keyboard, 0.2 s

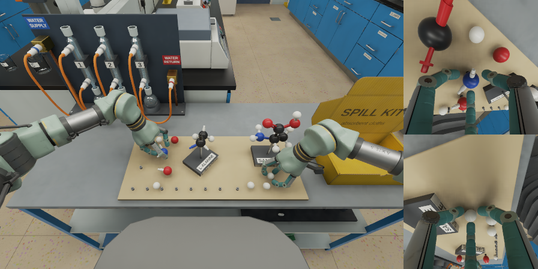R 249 596 338, -29 95 8, -69 -15 -71, 30, tips 0 -23 146, 20 12 146, -20 12 146. L -152 579 433, 36 93 0, 47 -18 87, 48, tips 0 32 146, 28 -16 146, -27 -16 147. Base. Head 0 48. Camera 1386, 0 75 66, 100 0 0

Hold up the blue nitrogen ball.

R> z4 L> f1
